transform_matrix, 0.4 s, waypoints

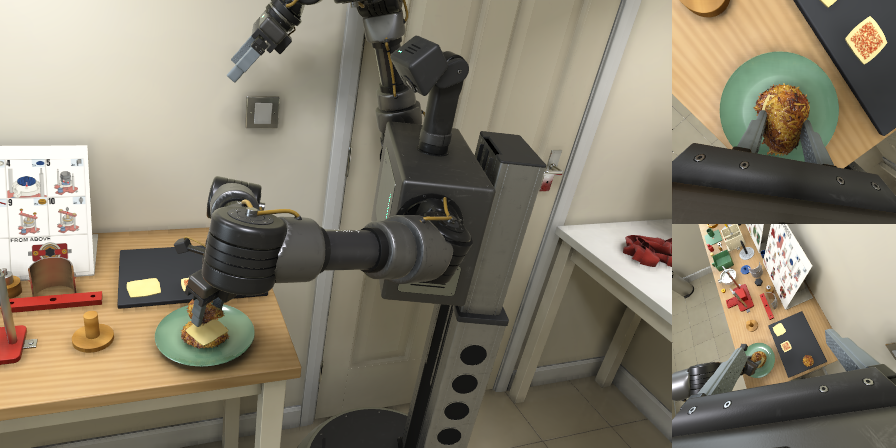R 466 -10 514, 62 4 -79, 10 -100 2, 110. L 480 198 65, 21 -14 -97, -56 -83 0, 45. Base. Camera 302 1105 778, -6 -88 -47, -99 0 11
right matrix: 0.780 0.096 0.618 0.466 0.091 -0.995 0.040 -0.010 0.619 0.025 -0.785 0.514; gripper: 0.110
left matrix: 0.804 -0.559 0.205 0.480 -0.541 -0.829 -0.140 0.198 0.248 0.002 -0.969 0.065; gripper: 0.045
base: 0.000 0.000 0.000

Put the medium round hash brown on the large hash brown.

right matrix: 0.787 0.101 0.609 0.466 0.094 -0.995 0.043 -0.010 0.610 0.023 -0.792 0.514
left matrix: 0.804 -0.558 0.205 0.480 -0.540 -0.830 -0.140 0.198 0.248 0.002 -0.969 0.047
base: 0.000 0.000 0.001
